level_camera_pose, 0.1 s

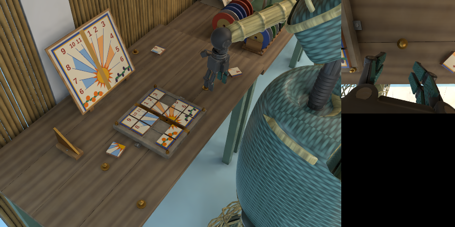R 201 1021 1116, 0 100 0, 79 1 62, 68. Base. Camera 1095, 0 74 67, 100 0 0
R550755529500600500579501562068 B500500500

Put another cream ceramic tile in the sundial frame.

R558755539500600500584500554071
